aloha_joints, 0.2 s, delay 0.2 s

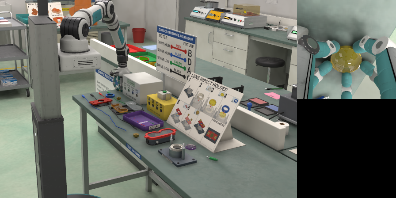R joints -50 74 68 0 38 -13, 465 483 15, 0 0 -100, 47 88 0, 47, tips 0 -30 147, 28 -9 147, 18 26 146, -19 27 147, -31 -10 147. Torso joints 855. Base. Camera -374 -2093 861, 35 88 -32, 93 -36 2
[-0.870, 1.287, 1.194, 0.007, 0.660, -0.219, 0.30, 0.000, -0.030, 0.147, 0.028, -0.009, 0.147, 0.018, 0.026, 0.146, -0.019, 0.027, 0.147, -0.031, -0.010, 0.147, 0.855, 0.000, 0.000, 0.000]

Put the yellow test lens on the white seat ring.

[-0.879, 1.227, 1.253, 0.007, 0.659, -0.210, 0.20, 0.000, -0.024, 0.145, 0.022, -0.007, 0.144, 0.014, 0.020, 0.144, -0.014, 0.019, 0.144, -0.023, -0.007, 0.144, 0.855, 0.000, 0.000, 0.000]
